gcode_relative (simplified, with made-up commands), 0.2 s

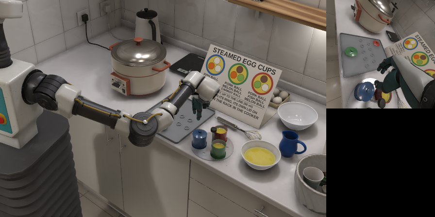R 440 -566 136, 0 0 -100, 86 51 0, 28, tips 15 25 124, 24 69 125, 6 68 125, -10 40 66, -21 39 59. Base. Camera -952 -1046 1236, 73 34 -59, 42 -91 0

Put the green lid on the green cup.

G91 G1 X17.7 Y15.1 Z-0.2 A0.0 B0.2 C-8.0 S28.5
